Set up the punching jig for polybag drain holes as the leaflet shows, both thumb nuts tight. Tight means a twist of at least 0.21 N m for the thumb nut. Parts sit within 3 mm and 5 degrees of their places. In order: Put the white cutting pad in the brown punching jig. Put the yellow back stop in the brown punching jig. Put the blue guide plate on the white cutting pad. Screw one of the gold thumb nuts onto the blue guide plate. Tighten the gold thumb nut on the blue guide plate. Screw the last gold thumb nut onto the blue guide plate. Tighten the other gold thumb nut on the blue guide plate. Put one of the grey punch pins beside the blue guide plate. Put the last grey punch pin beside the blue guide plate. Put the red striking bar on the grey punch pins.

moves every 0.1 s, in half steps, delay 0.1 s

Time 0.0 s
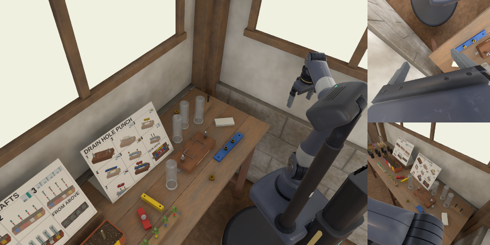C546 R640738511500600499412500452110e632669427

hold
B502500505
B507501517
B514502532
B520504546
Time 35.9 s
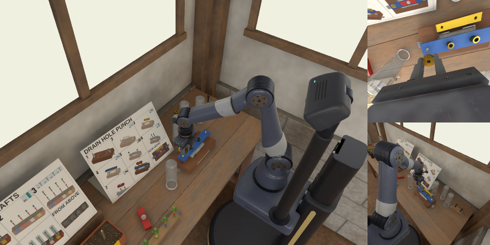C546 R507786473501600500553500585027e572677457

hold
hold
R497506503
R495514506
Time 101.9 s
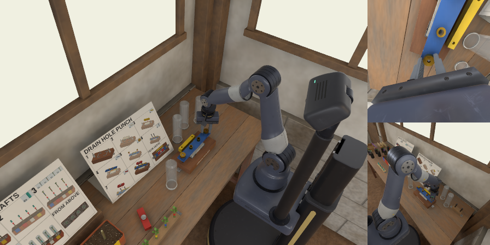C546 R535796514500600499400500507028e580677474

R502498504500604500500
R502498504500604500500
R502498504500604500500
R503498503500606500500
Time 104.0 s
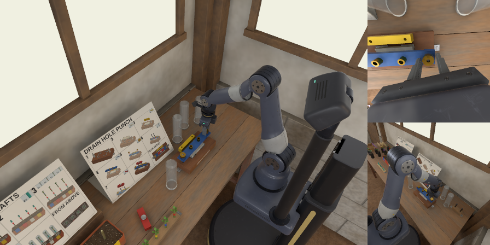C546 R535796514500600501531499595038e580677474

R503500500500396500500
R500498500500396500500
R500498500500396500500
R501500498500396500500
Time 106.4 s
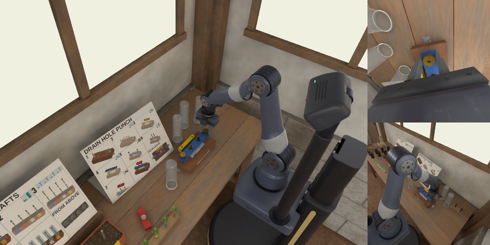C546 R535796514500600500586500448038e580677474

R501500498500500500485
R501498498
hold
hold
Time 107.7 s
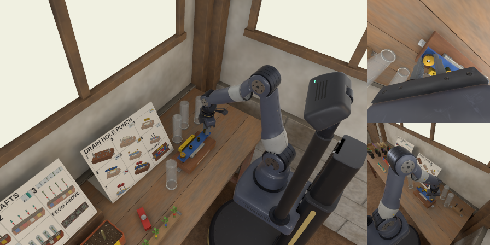C546 R535796514500600500518500402028e580677474

R500498503500610500500
R500498503500610500500
R500498503500610500500
R500498503499610502500
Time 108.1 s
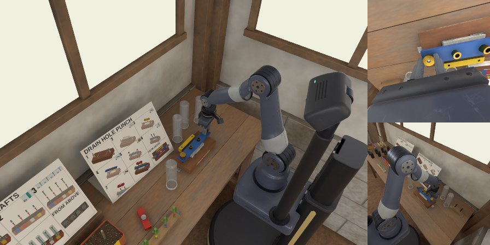C546 R535796514500600500439500420028e580677474

R500498503499610502500
R502498504500612500500
R502498504500612500500
R502498504500612500500
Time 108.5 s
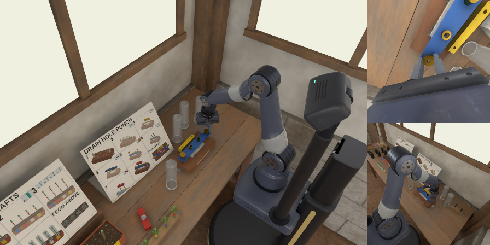C546 R535796514500600499400500501028e580677474

R502498504500612500500
R502498504500612500500
R502498504500610500500
R503498503500610500500
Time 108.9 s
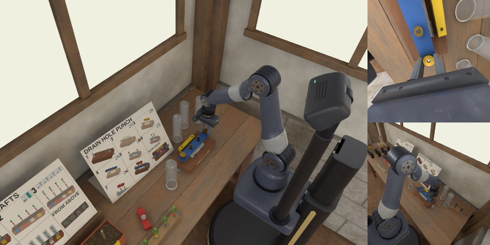C546 R535796514500600499426500567028e580677474

R503498503501610498500
R503498503501610498500
R503498503500612500500
R503498503500588500500
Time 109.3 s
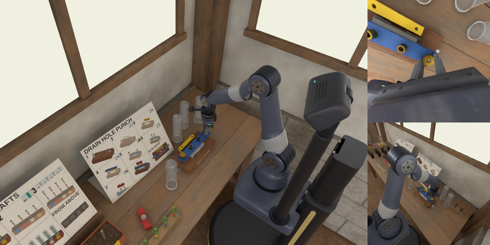C546 R535796514500600500498500600028e580677474

R502498504500546500500
hold
hold
R500498503503500500511
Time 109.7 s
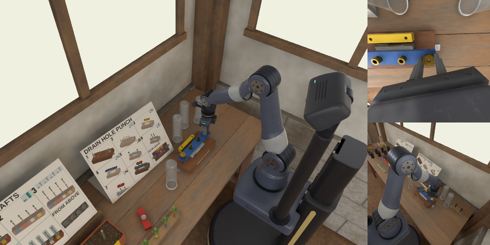C546 R535796514500600499537501593029e580677474

hold
hold
R503500500
hold
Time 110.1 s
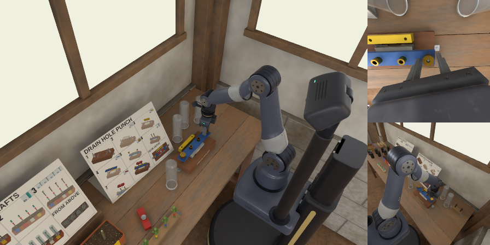C546 R535796514500600500537499593040e580677474

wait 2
R501482498
R508466496499500502496
R540464489
R575472485500496500500
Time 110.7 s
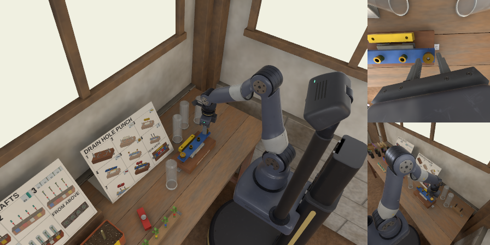C546 R535792514500600500537500593038e582676472

R590478508500476500500
R580484538500456500500
R544492576501448498500
R502496601501448498500
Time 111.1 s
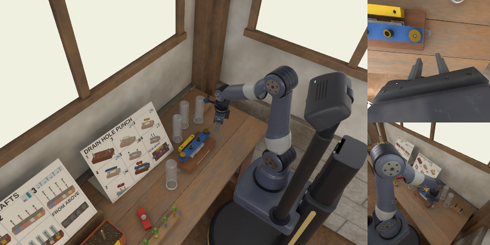C546 R552787516499600500521500598036e593672468

R476500613501452498500
R467500608501458498500
R462500607500462500500
R458500606500464500500
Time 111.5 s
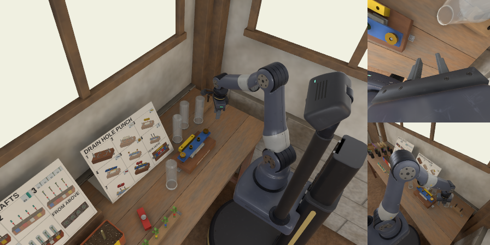C546 R548787542500600500481500598036e585680486

R457502605502464501500
R456502602502462501500
R461502590503464500500
R465502575503468500500
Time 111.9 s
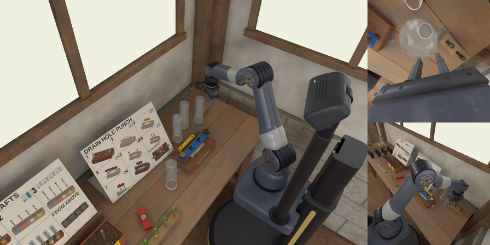C546 R540788561500600499458501591036e579689498

R476502550502474501500
R487502528502480501500
R495500512502488501500
hold
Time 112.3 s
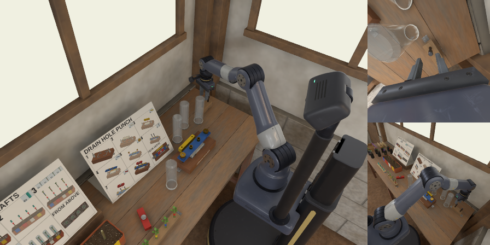C546 R534789574500600500441500580036e574697506

hold
R501498498
R501500498
R500510500
R500524500
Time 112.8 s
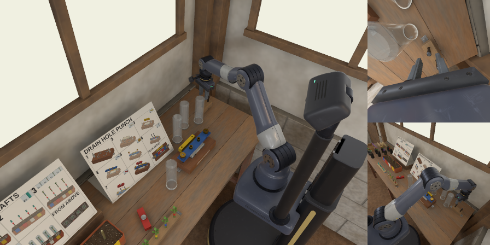C546 R534789574500600500439500579036e574698506

R500540500
R500548500
R500540500
R500522500
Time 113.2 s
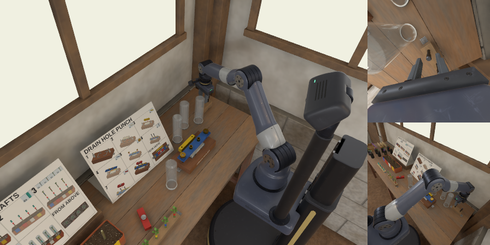C546 R534798575500600500439500579036e572702509

R501510498
hold
hold
R501498498500500500464
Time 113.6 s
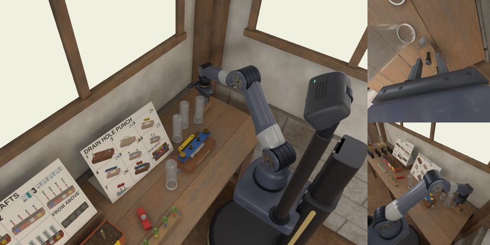C546 R534800575500600500439500579036e572702509

hold
hold
hold
hold
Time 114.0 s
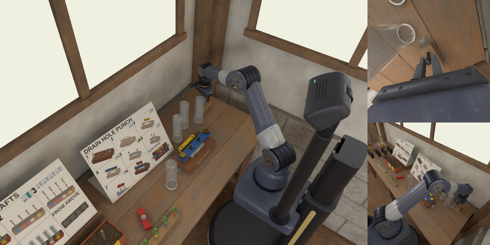C546 R534800575500600500439500579014e572702509

hold
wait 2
R501484498
R501468498
R501452498
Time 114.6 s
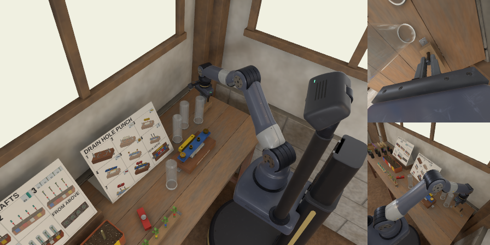C546 R534798575500600500439500579013e573701509

R501438498
R501418498
R503402497
R501392496
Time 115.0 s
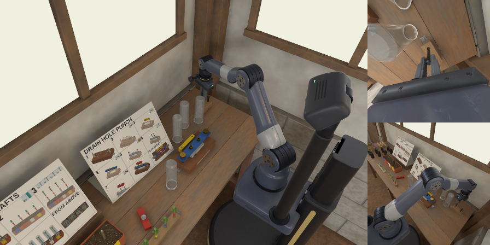C546 R534786575500600500439500579013e574697506

R501388493
R497392476
R493402455
R488416433
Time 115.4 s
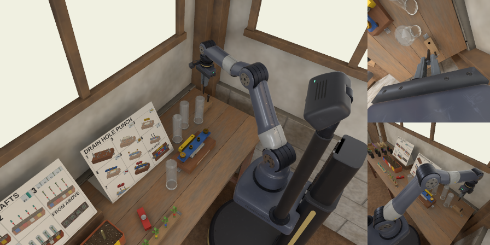C546 R533760571500600500439500579013e577689498

R485434415
R481454401
R481470395
R479484391498498499500
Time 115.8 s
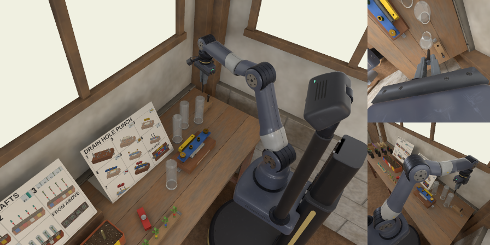C546 R529748555500600501439499579013e580682487

R479494391
R479504388
R481512392499500502500
R479520394
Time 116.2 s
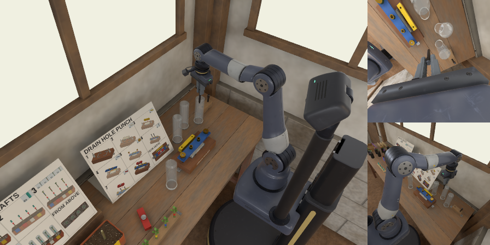C546 R524746531501600501438500579013e584675472

R480528397
R481536398
R481544401
R482556406
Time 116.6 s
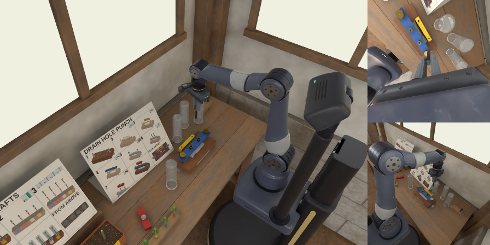C546 R520753509500600501438500579013e588672463

R484564416
R487566437
R494564458
R498550477
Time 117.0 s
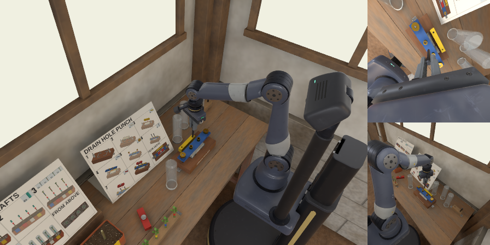C546 R516768489500600501438500579013e585672459

R499530492
R501514498
hold
R502498501
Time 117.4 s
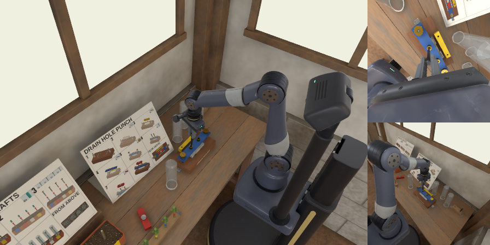C546 R515774487500600500438500579013e583673459

hold
R502500501
R500508503
R499516504500498500500
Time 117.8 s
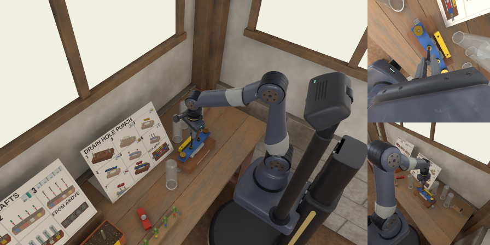C546 R515774487500600500438500579013e583673459

R499520504
R500518503
hold
R503502500
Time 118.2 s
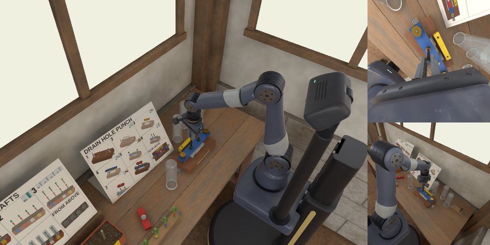C546 R515778488500600500438500578013e581674460

hold
hold
R502510501
R502522501
R502532501
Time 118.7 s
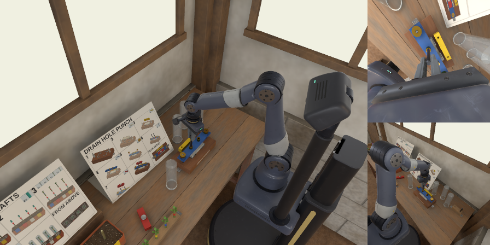C546 R515779488500600500438500578013e580674460

R502536501
R502532501
R502522501
hold
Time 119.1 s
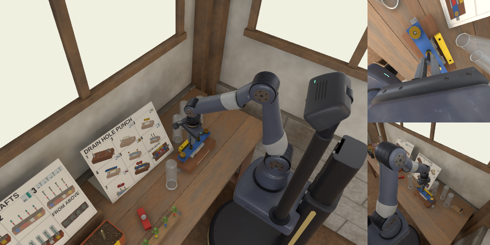C546 R515787488500600500438500578013e577675462

hold
R503506503500500500511
hold
hold
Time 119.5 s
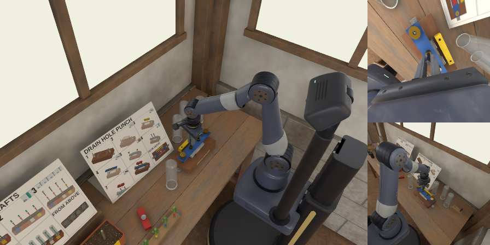C546 R515787488500600500438500578013e576676462

R500500500
hold
hold
hold
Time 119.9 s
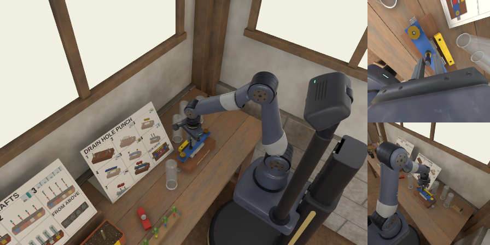C546 R515788488500600500438500578024e576676462

R502482501
R506466502
R530462507
R558470515500500500512
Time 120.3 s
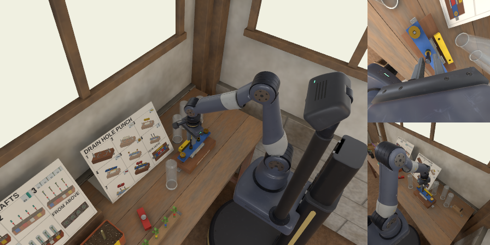C546 R516784488500600500437500578024e580674461

R586480525
R601492535500502500500
R602500549
R597504565
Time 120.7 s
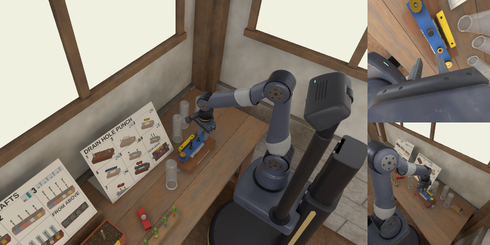C546 R532780493499600500438500578036e591671459

R580506583
R564506598
R541506610
R524508614
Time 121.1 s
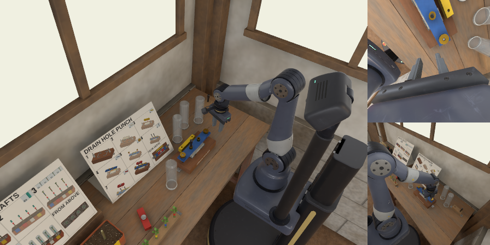C546 R550781513499600499438500579036e595671465

R510508618
R501506621
R492506619
R486508619
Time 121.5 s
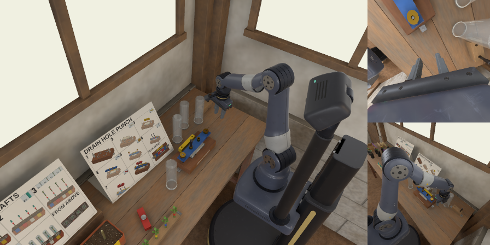C546 R552783538500600499438501579036e589677481

R482508615
R479508615503502500500
R478510617
R477510611
